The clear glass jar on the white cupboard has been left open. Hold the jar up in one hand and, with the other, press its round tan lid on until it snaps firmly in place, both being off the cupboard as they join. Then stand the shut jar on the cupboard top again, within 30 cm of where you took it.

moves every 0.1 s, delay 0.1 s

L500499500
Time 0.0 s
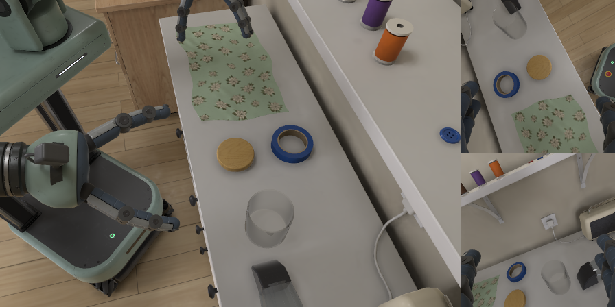C556 R481586305594529520510532406126t500425646i512574647m488574647e405575308 L495604398515590459406526523126t500575645i512426647m488426647e463560425

R502505501 L501504498500499501500
R504514502498499499500 L502512497499498502500
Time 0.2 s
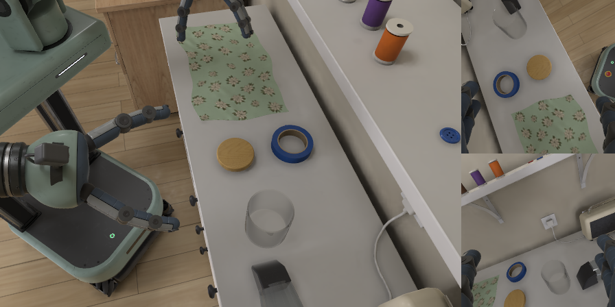C556 R481586305594529520510532406126t500425646i512574647m488574647e405575308 L495604398515590459406526523126t500575645i512426647m488426647e463560425

R507526504497499498500 L504521494498497503500
R510537505495499498500 L505529492497496504500
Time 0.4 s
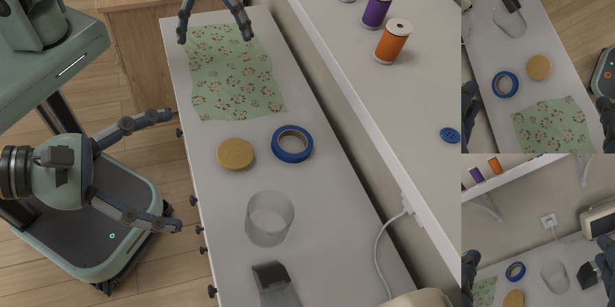C556 R482589305594528520511531405126t500425646i512574647m488574647e405576308 L495606397514590459406525522126t500575645i512426647m488426647e464561425

R512547506494499497500 L507536490497495505500
R514554507493498497500 L508542489496493506500
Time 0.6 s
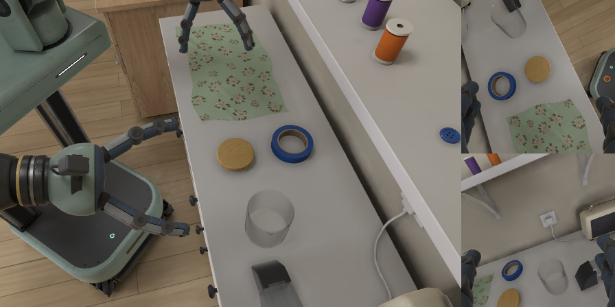C556 R484598306594527520512527404126t500425646i512574647m488574647e407585309 L496613395513589457404522518126t500575645i512426647m488426647e465567424

R515558509493498497500 L509547488496493506500
R515560509493498497500 L510550487495492506500
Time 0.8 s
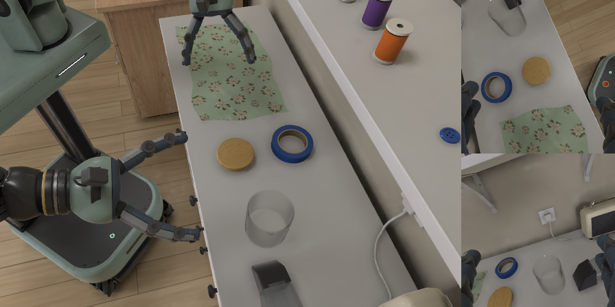C556 R486605307594526520514524404126t500425646i512574647m488574647e408589310 L498619394511589456403520515126t500575645i512426647m488426647e466570423

R515561509493498497500 L511550486495492507500
R515561509493498497500 L511550486496492507500
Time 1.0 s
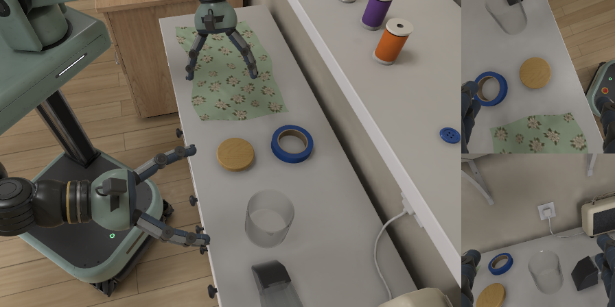C556 R489616309595525520515519403126t500425646i512574647m488574647e410598311 L499628391510588454402516510126t500575645i512426647m488426647e468578423

R515560509493498497500 L510548486496492507500
R515559509493498497500 L509546487496493506500
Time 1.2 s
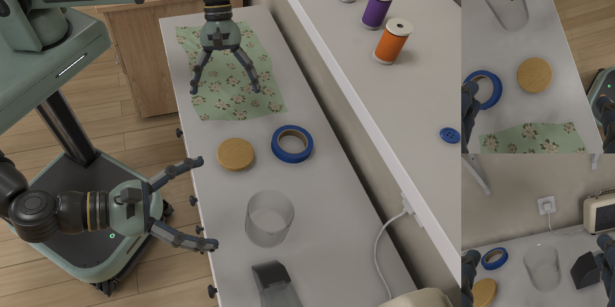C556 R492629311595524520517514402126t500425646i512574647m488574647e413611312 L502639388508587451401511503126t500575645i512426647m488426647e472589421

R514556509493498497500 L509542488496493505500
R513551508493498497500 L509538489496494505500
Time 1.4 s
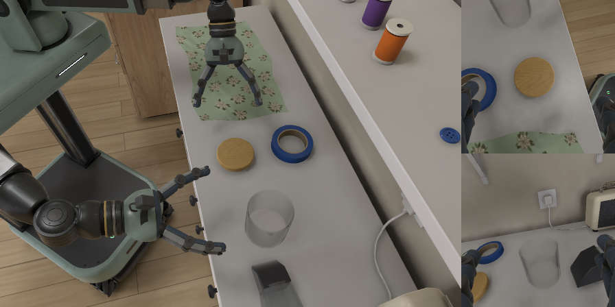C556 R495639312595523520519509402126t500425646i512574647m488574647e416620313 L503647386507586449400508499126t500575645i512426647m488426647e474595420

R511545507494498498500 L508533490497495505500
R509539506495499498500 L507530492497495504500
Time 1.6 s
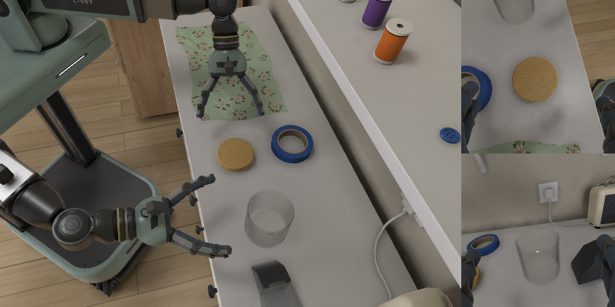C556 R497646314595522521520506402126t500425646i512574647m488574647e417624313 L505652384506585448400505496126t500575645i512426647m488426647e475598420

R508533505496499499500 L506525493498496503500
R507527505496499499500 L505521494498496503500
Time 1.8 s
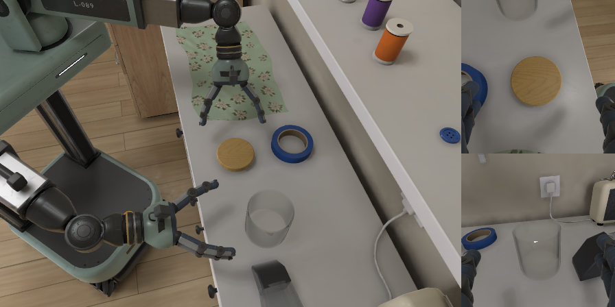C556 R498653315596521520520503402126t500425646i512574647m488574647e419630314 L506657383506584447400502493126t500575645i512426647m488426647e477603419

R505519503 L504515496
hold
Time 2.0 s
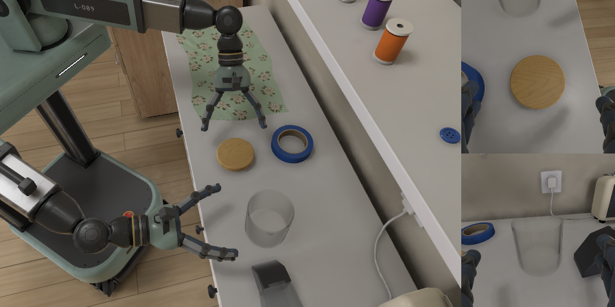C556 R499657315596521521521501402126t500425646i512574647m488574647e421634314 L507661382505584446400501491126t500575645i512426647m488426647e479606419

L500502499
hold
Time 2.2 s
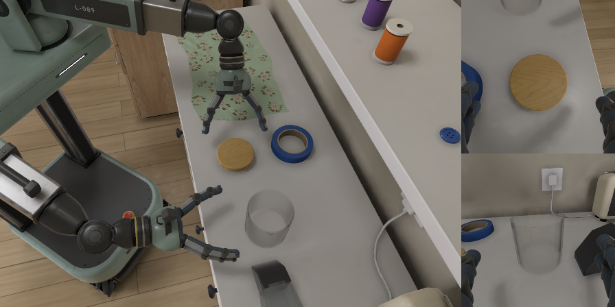C556 R500659316596521521521500402126t500425646i512574647m488574647e421636314 L507662382505584446400500491126t500575645i512426647m488426647e479608418

hold
R500499500
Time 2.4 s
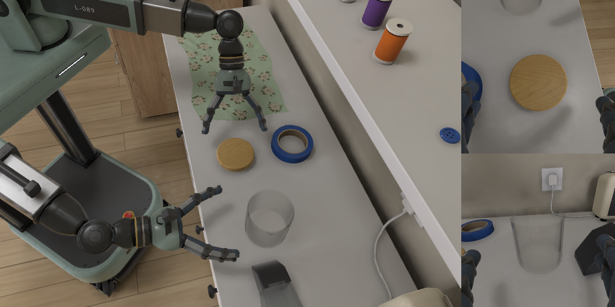C556 R500659316596521521521500402126t500425646i512574647m488574647e421637314 L507662382505584446400500491126t500575645i512426647m488426647e479608418

hold
hold
L500498500
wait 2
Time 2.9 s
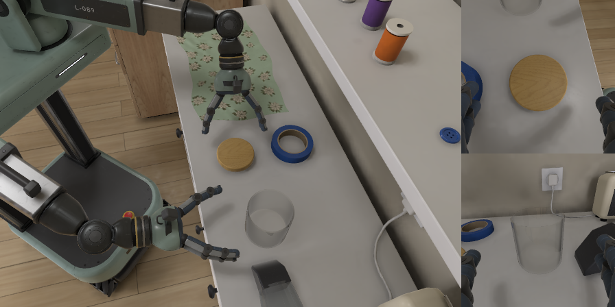C556 R500659316596521521521500402126t500425646i512574647m488574647e421636314 L507662382505584446400500491126t500575645i512426647m488426647e479608418

hold
R507503501 L500504496
R515507503 L501510493
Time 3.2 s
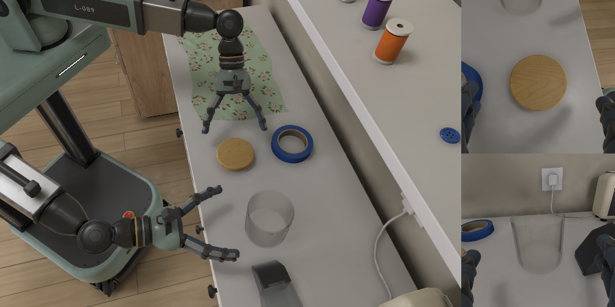C556 R500659316596521521521500402126t500425646i512574647m488574647e421636314 L507662382505584446400500491126t500575645i512426647m488426647e479608418

R526512505 L501517489
R533514507 L501520487
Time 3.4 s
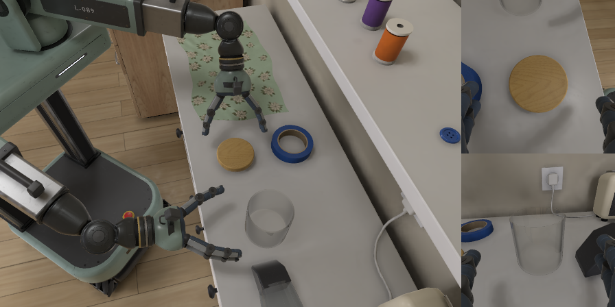C556 R502660316596521521521500402126t500425646i512574647m488574647e423637315 L507663381505584446400500491126t500575645i512426647m488426647e479609418

R536513508 L501521486
R536511507 L501520486
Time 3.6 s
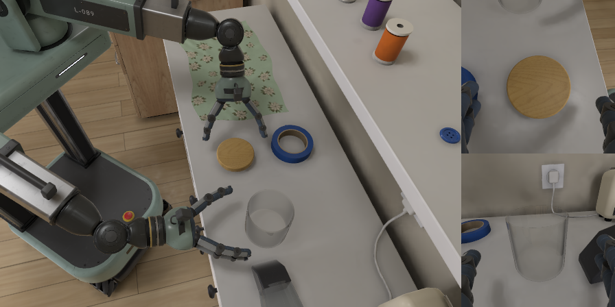C556 R509663318595521521521500402126t500425646i512574647m488574647e432641315 L508668378505584446400500491126t500575645i512426647m488426647e480613415

R532508507 L501519488
R528506506 L500516489
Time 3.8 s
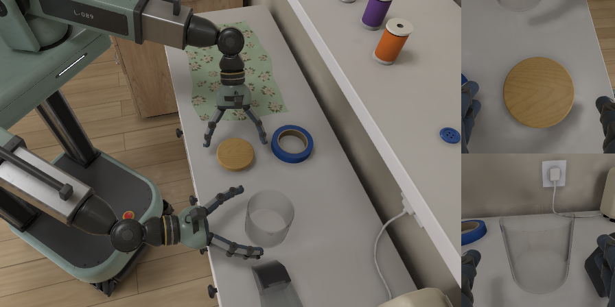C556 R514665319595521521521500402126t500425646i512574647m488574647e435642316 L508671376505584446400500491126t500575645i512426647m488426647e480615414

R523504505 L500513491
R518503503 L500510493
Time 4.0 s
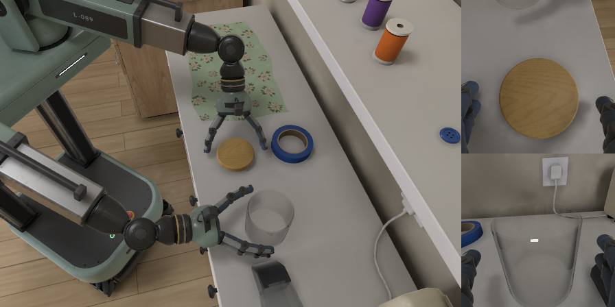C556 R519666320595521521521500402126t500425646i512574647m488574647e440643317 L508674374505584446400500491126t500575645i512426647m488426647e481618412

R511501502
L500502498
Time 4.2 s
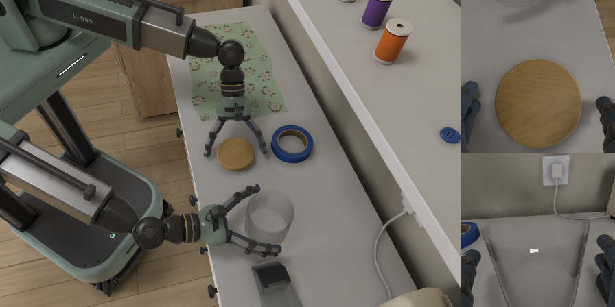C556 R523667321595521521521500402126t500425646i512574647m488574647e444645317 L508676372505584446400500491126t500575645i512426647m488426647e481620411

hold
hold
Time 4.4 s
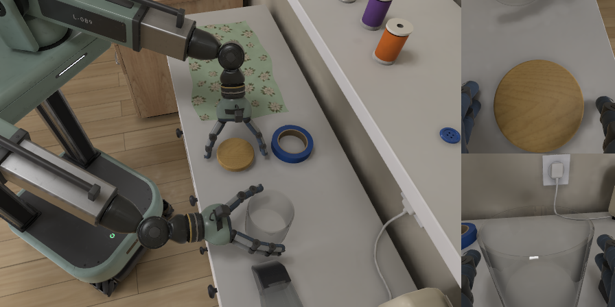C556 R524667321595521521521500402126t500425646i512574647m488574647e444645317 L508677372505584446400500491126t500575645i512426647m488426647e481620411

Rt500505500i500494500m500494500 Lt500495500i500506500m500506500
Rt500512500i500488500m500488500 Lt500488500i500512500m500512500
Rt500511500i500489500m500489500 Lt500488500i500512500m500512500
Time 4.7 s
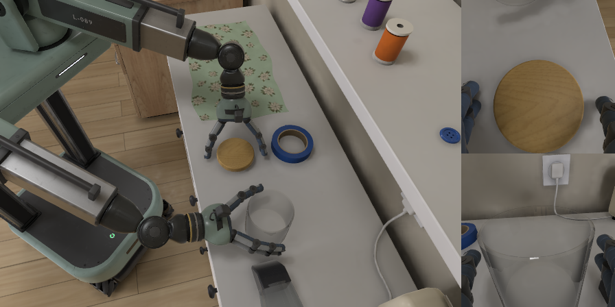C556 R524667321595521521521500402126t500426646i512572647m488572647e444645317 L508677372505584446400500491126t500574646i512428647m488428647e481620411

Rt500510499i500490499m500490499 Lt500490500i500511500m500511500
Rt500507500i500489500m500489500 Lt500493500i500511500m500511500
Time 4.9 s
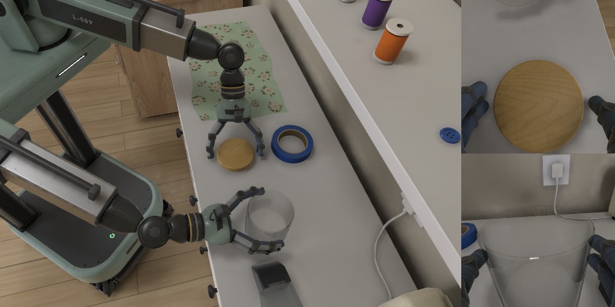C556 R524667321596521521521500402110t500435646i512563647m488563647e444644317 L508677372505584446400500491110t500565646i512437647m488437647e481620411

Rt500506500i500489500m500489500 Lt500495500i500511500m500511500
Rt500506500i500489500m500489500 Lt500495500i500511500m500511500
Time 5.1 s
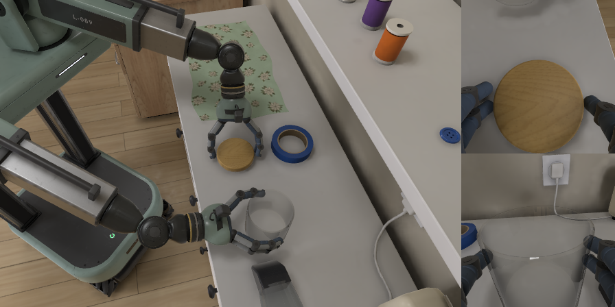C556 R524667321596521521521500402099t500440646i512557647m488557647e444645317 L508677372505584446400500491099t500560646i512443647m488443647e481620411

Rt500501500i500501500m500501500 Lt500499501i500502500m500502500
Rt500509502i500493501m500493501 Lt500484502i500509501m500510501
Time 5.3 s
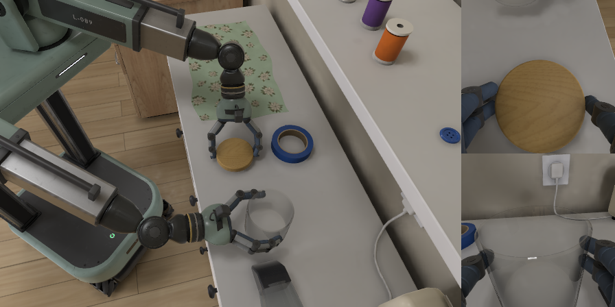C556 R524667321596521521521500402094t500441645i512552647m488552647e444645317 L508677372505584446400500491095t500560646i512448647m488448647e481620411

Rt500523501i500483500m500483500 Lt500470501i500519500m500520500
Rt500533499i500474499m500474499 Lt500467499i500523499m500524499
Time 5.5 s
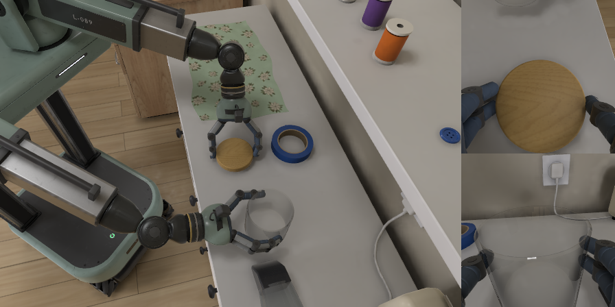C556 R524667321595521521521500402094t500442646i512553647m488553647e444645317 L508677372505584446400500491094t500559646i512448647m488448647e481620411

Lt500466497i500528497m500529497
Rt500535496i500470497m500470497 Lt500464496i500529497
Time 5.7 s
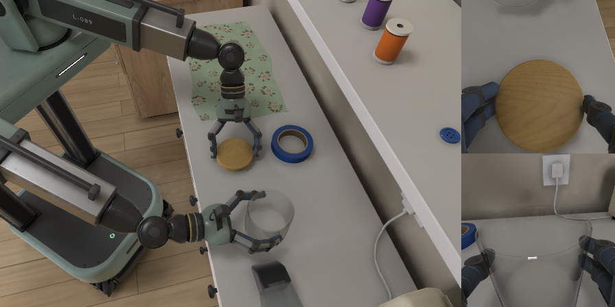C556 R524667321596521521521500402091t500444646i512552647m488552647e444645317 L508677372505584446400500491091t500557646i512449647m488448647e481620411

hold
Li500528497
Ri500471497m500471497
L500498499
R499496500 L500491498
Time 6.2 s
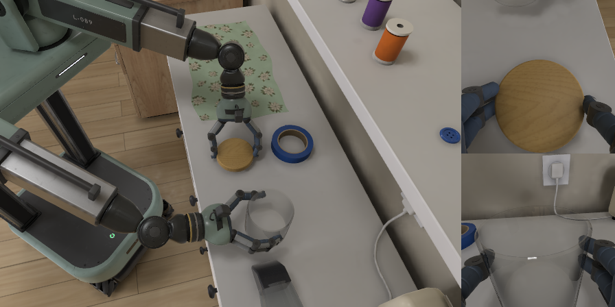C556 R524667321596521521521500402091t500443646i512552647m488552647e444645317 L508677372505584446400500491091t500557646i512449647m488448647e481620411

R499492500500499499500 L500482496
R498488500 L500470493
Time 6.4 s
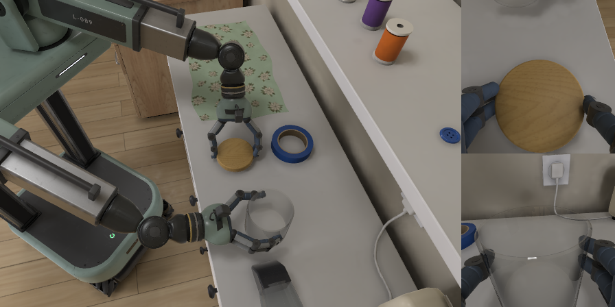C556 R524667321595521521521500402091t500443646i512552647m488552647e444644317 L508676372505584446400500491091t500557646i512449647m488448647e481619410

R497484500500498500500 L501460491500501500500
R496482501500498500500 L501451489
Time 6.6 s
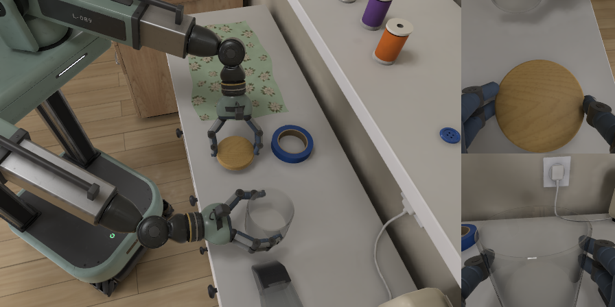C556 R524666321595521521522500402091t500443646i512552647m488552647e444643317 L508672371505584446400500491091t500557646i512449647m488448647e481616410

R496479502500497500500 L502445488
R494478502500496500500 L502440487500501500500
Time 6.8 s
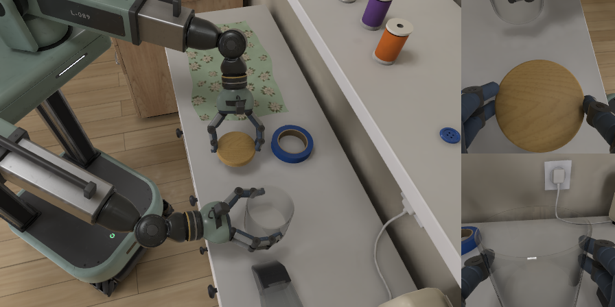C556 R523663321595521522523500403091t500443646i512552647m488552647e443641316 L509664369505584446400500491091t500557646i512449647m488448647e481609408

R492477502500494500500 L501439485500502500500
R490480503500493500500 L502439482
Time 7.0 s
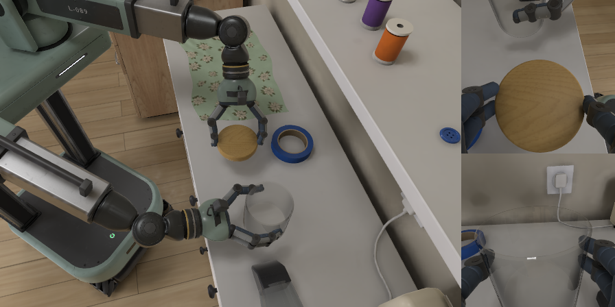C556 R522659321595521524525500403091t500443646i512552647m488552647e443638316 L509654367505584446400500492091t500557646i512449647m488448647e482601406

R490482503500493500500 L503442477499502500500
R490485503500493500500 L504451467499502500500
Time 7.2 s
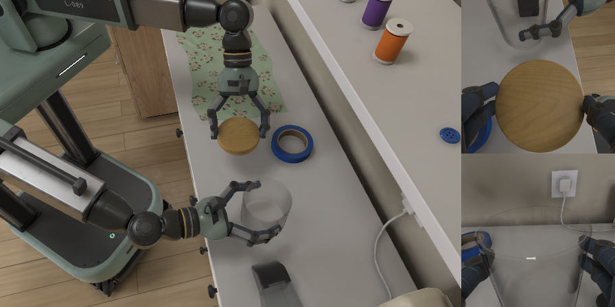C556 R521656322594521528529500404091t500443646i512552647m488552647e442635315 L509643364504584446400500493091t500557646i512449647m488448647e483593404

R490488503500493500500 L505461457499502500500
R490490503500494500500 L506476451500502500500
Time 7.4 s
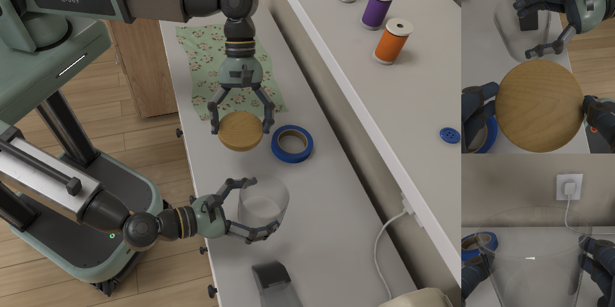C556 R519653323592521532533500406091t500443646i512551647m488552647e441633313 L510634359503584446400500494091t500557646i512449647m488448647e484585400

R491492503500494500500 L507488449500502500500
R492494503500495500500 L507497452500502500500
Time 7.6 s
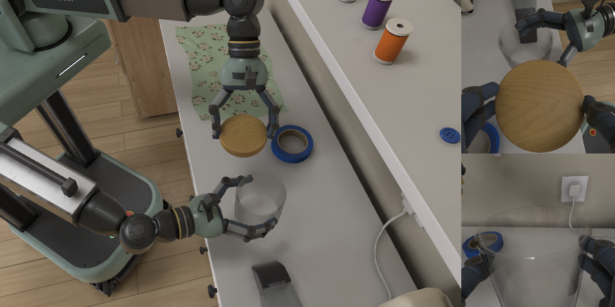C556 R517652323591521536537500407091t500443646i512551647m488552647e440631312 L511629351503584446400500495091t500557646i512449647m488448647e486581393

R493495503500495500500 L506501457
R493495503500496500500 L504502463499501500500
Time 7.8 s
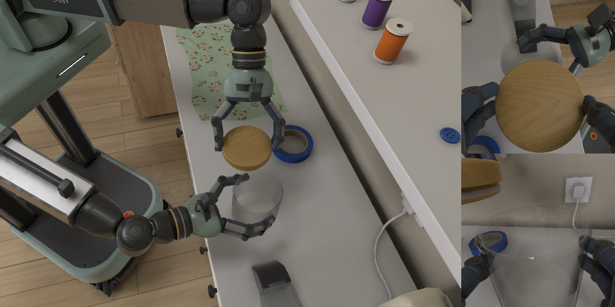C556 R516651324590522539540500408091t500443646i512551647m488552647e440630311 L513628342502584446400500496091t500557646i512449647m488448647e489580385

R494495502500496500500 L503502468499501500500
R495496502 L503501475
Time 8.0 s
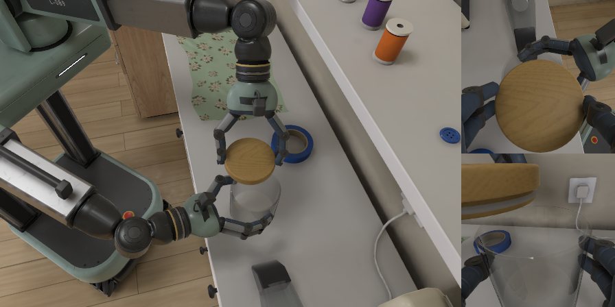C556 R515650324589522541542500409091t500443646i512551647m488552647e439630310 L514629335501584446400500497091t500557646i512449647m488448647e491581379

R496497501501497500500 L502501480500501500500
R497497501 L501500488
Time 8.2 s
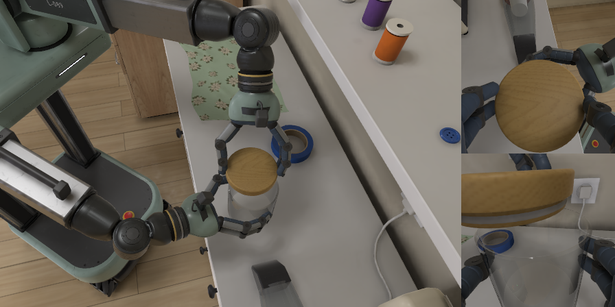C556 R514650325588522543544500410091t500443646i512551647m488552647e439630310 L514629329501584446400500498091t500557646i512449647m488448647e492581374

hold
hold
